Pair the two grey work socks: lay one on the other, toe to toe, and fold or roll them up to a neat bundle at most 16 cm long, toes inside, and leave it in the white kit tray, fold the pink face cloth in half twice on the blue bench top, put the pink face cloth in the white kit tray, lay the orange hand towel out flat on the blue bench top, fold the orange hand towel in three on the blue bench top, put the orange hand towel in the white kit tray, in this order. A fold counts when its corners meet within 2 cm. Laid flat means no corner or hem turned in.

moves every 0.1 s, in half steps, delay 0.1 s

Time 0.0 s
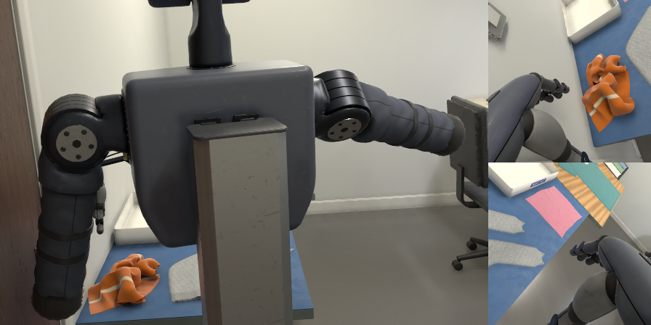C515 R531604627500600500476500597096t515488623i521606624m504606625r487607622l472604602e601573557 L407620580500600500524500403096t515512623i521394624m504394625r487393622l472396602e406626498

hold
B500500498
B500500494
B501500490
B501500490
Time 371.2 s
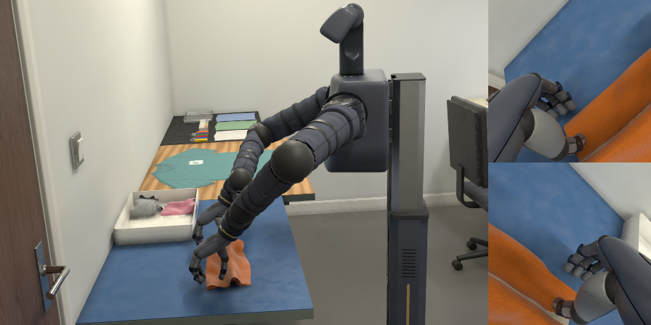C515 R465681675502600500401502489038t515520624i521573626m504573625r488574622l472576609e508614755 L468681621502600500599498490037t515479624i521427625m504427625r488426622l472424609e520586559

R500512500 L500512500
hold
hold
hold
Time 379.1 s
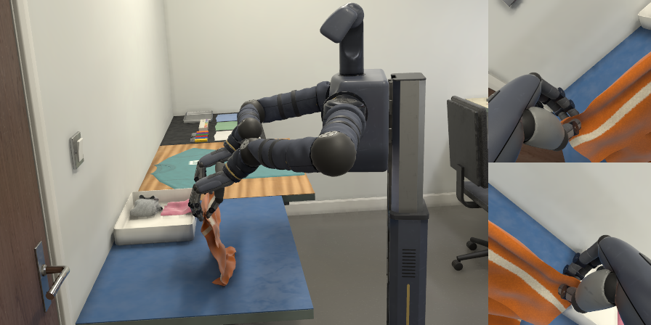C515 R463631676479598498403478490000t516539624i521554625m504555626r487548622l473550610e502591762 L464631622478598502597522490001t518458622i521443625m504442625r488447622l472445609e541579550

R456422504498500515500e496460507 L456422504503500515500
R456424504498500515500e497462505 L456424504503500515500
R453426505498500515500e498464503 L452426502502500517500
R449436505498500515500 L450436503502500517500
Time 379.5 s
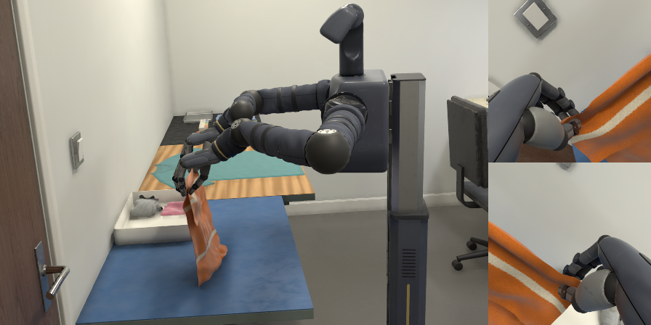C515 R452614677468595496406467490000t516539624i521554625m504555626r487548622l473550610e501582762 L454614623467594503594533491000t518458622i521443625m504442625r488447622l472445609e537577551

R447448504498500515500 L447446504501500514500
R443456502498500515500 L443456502501500514500
R441464502498500515500 L442464501501500514500e472484512
R441468502498500515500 L441468502502500513500
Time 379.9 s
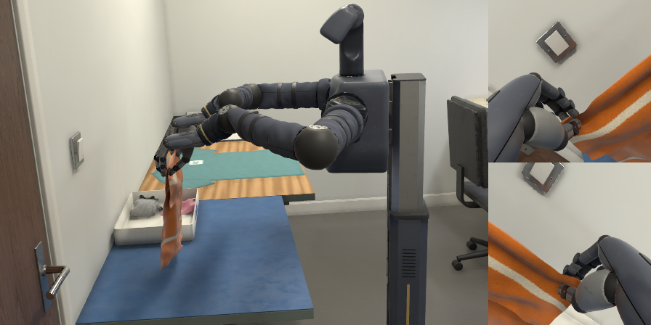C515 R441603678459591495410459490000t516539624i521554625m504555626r487548622l473550610e501579762 L443603623458591504590542491000t518458622i521443625m504442625r488447622l472445609e533576553

R442470503499500513500 L441470502502500513500
R447476504499500513500 L448476502502500513500
R454478503498500511500e497492489 L455478502502500513500
R476488502499500506500e499492495 L474488501
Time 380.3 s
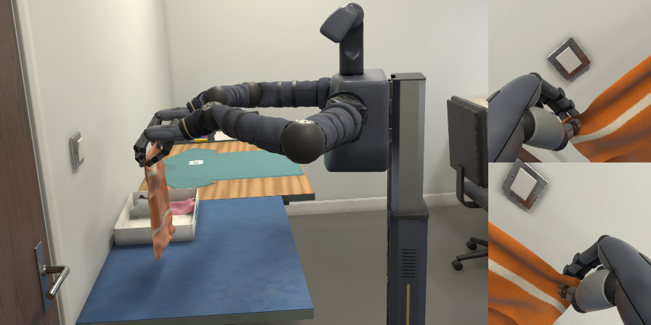C515 R427596678449586494415449491000t516539624i521554625m504555626r487548622l473550610e501577759 L428596624449586505585551491000t518458622i521443625m504442625r488447622l472445609e525573556

hold
hold
R502500501
hold
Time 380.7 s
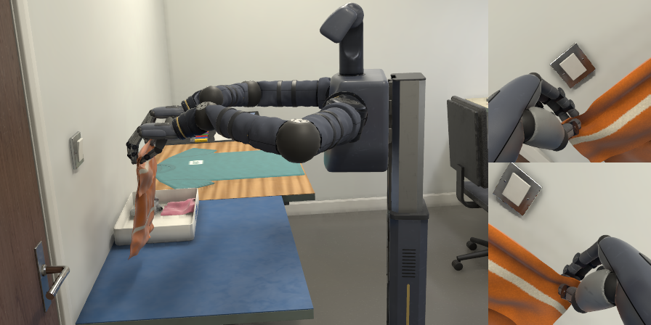C515 R425595678448585494416447491000t516539624i521554625m504555626r487548622l473550610e501577759 L426595624447585506584553492000t518458622i521443625m504442625r488447622l472445609e524573557

L500500500
hold
hold
hold
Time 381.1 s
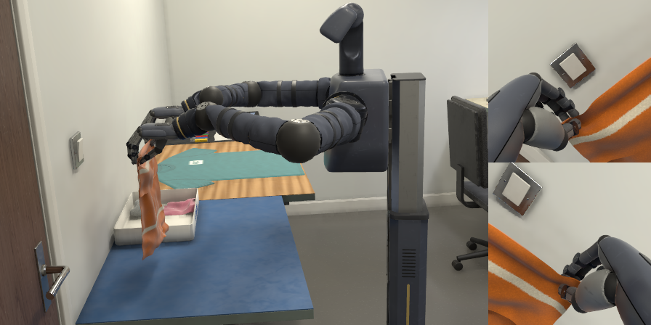C515 R425595678448585494416447491000t516539624i521554625m504555626r487548622l473550610e501577759 L426595624447585506584553492000t518458622i521443625m504442625r488447622l472445609e524573557

hold
hold
hold
hold
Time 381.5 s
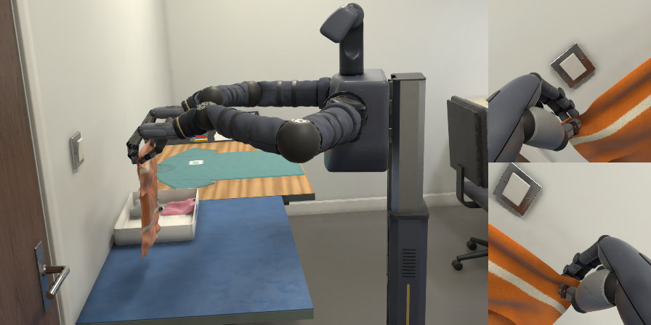C515 R425595678448585494416447491000t516539624i521554625m504555626r487548622l473550610e501577759 L426595624447585506584553492000t518458622i521443625m504442625r488447622l472445609e524573557

hold
hold
hold
hold
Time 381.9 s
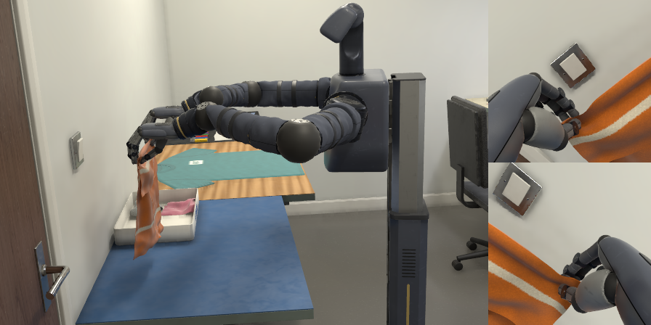C515 R425595678448585494416447491000t516539624i521554625m504555626r487548622l473550610e501577759 L426595624447585506584553492000t518458622i521443625m504442625r488447622l472445609e525573557

hold
B500500505
B500500519
R501498498 B500500537
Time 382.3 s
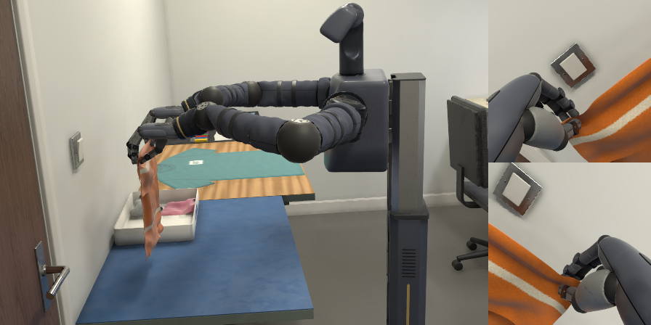C515 R425595677448585493416447490000t516539624i521554625m504555626r487548622l473550610e499577757 L427595622447585505584553492000t518458622i521443625m504442625r488447622l472445609e527573555

R501498494 L503500495 B500500552
R502498492 L503500490 B500500560
R503500495 B500500562
L502498501 B500500557
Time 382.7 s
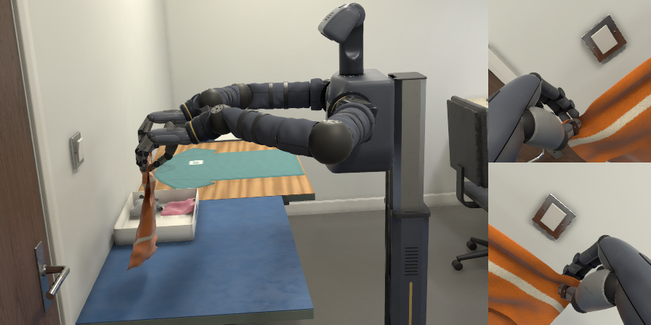C515 R428595650449585485418447476000t516539624i521554625m504555626r487548622l473550610e487577740 L439595596447585496585553506000t518458622i521443625m504442625r488447622l472445609e551573546

B500500546
B500500530
R497500505 B500500513
R496500507 L497500505
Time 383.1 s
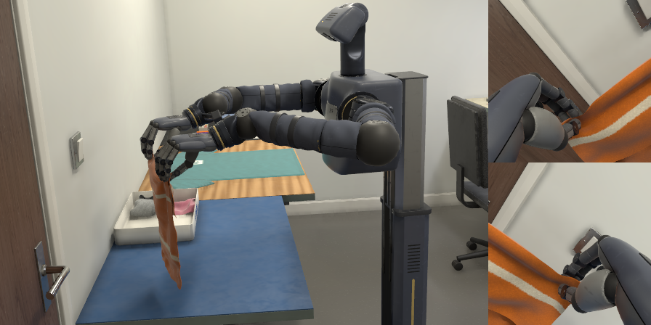C515 R433595631451585479422447467000t516539624i521554625m504555626r487548622l473550610e483577730 L450595579448585490583553516000t518458622i521443625m504442625r488447622l472445609e564573543

hold
hold
R503498499
hold
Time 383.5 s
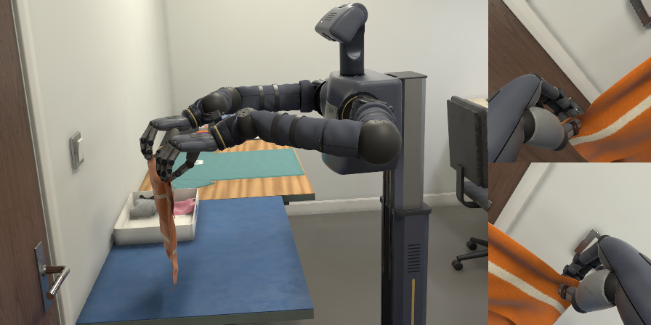C515 R433595631452585479422447467000t516539624i521554625m504555626r487548622l473550610e482577730 L450595579448585490583553516000t518458622i521443625m504442625r488447622l472445609e564573543

hold
hold
hold
hold
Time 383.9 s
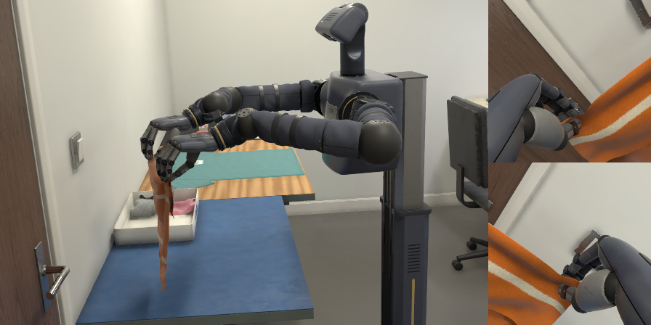C515 R433595631452585479422447467000t516539624i521554625m504555626r487548622l473550610e482577730 L450595579448585490583553516000t518458622i521443625m504442625r488447622l472445609e564573543

R516502516500504496500 L508500514500504496500
R534502534503508490500 L517502531500510488500
R547504551505512484500 L521502547500512484500
R553504559504516481500 L524504554501514482500
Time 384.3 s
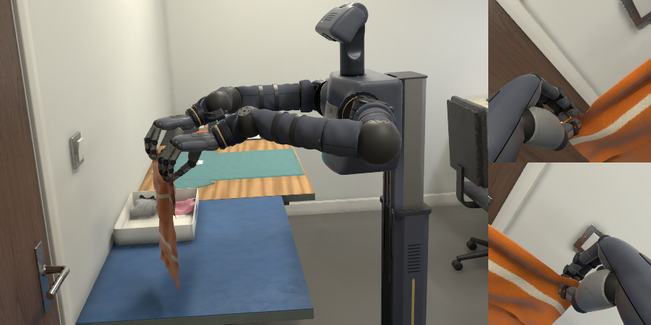C515 R437596634454587481419450469000t516539624i521554625m504555626r487548622l473550610e482577733 L452596582451587492586549513000t518458622i521443625m504442625r488447622l472445609e564572544

R555506560506516482500e501490526 L527504557501516482500
R556506558507516481500e501486526 L526506555500516479500
R558504559507516481500 L526506555500516479500
R558504559507516481500 L526506555502516480500
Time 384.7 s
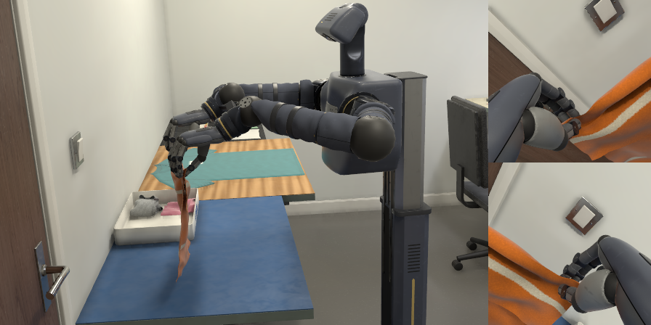C515 R451597649466593490409464478000t516539624i521554625m504555626r487548622l473550610e482575740 L459597596465594498594535502000t518458622i521443625m504442625r488447622l472445609e559569545

R559506558506514478500 L530506555500514479500
R558506555506512478500e503482527 L534504552499512481500
R553506547504510481500e505460531 L536506545499508481500
R548504540505506484500e508450530 L538506538500506484500
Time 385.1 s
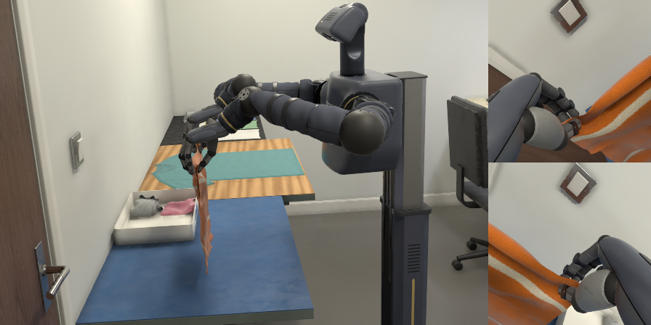C515 R464599662479598496403479487000t516539624i521554625m504555626r487548622l473550610e483571746 L466599608479598501597521493000t518458622i521443625m504442625r488447622l472445609e554567546

R546506536505504484500e511448529 L540506535500504484500
R545506533504502481500e513448529 L544506532498502483500
R546506532502500480500e514456527 L545506533498500483500
R547506534503500483500e512474528 L545506533498500483500
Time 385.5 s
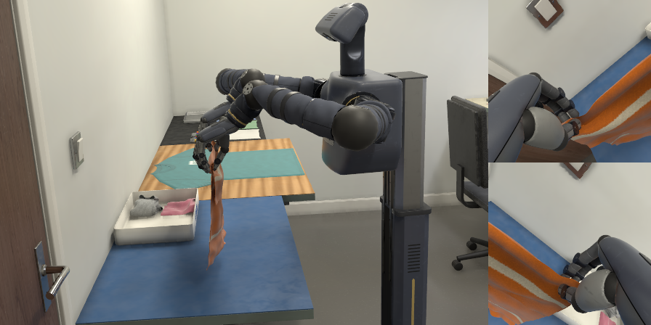C515 R474600670491600499401491489000t516539624i521554625m504555626r487548622l473550610e486561753 L476600615491600501599509490000t518458622i521443625m504442625r488447622l472445609e551564548

R547506534503500483500e512474528 L545506533498500483500e485480510
R546506532503500483500e513476526 L546506532498500483500e485478510
R543504530502500485500e509490524 L545506531497500485500
R539504525501500487500e505502519 L538506527498500487500
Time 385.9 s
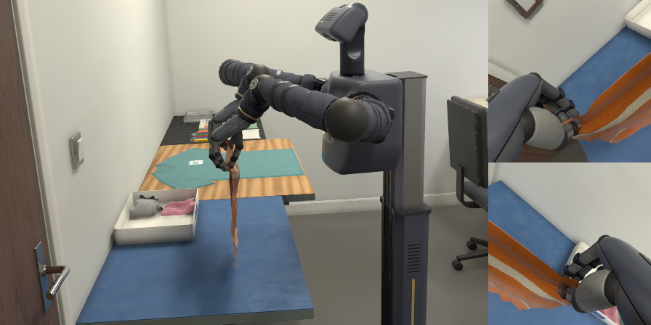C515 R485602677503600500401503489000t516539624i521554625m504555626r487548622l473550610e488557759 L487602623504600500599496490001t518458622i521443625m504442625r488447622l472445609e548560550

R521504515501500491500 L521504515501500491500
R507502504
R500500500501500498500
hold
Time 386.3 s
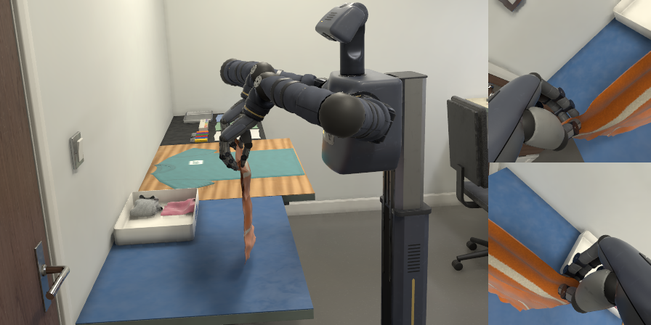C515 R490603680508600501401508489000t516539624i521554625m504555625r487548622l473550610e488557760 L491602625509600499599491491001t518458622i521443625m504442625r488447622l472445609e547559550

hold
hold
hold
hold
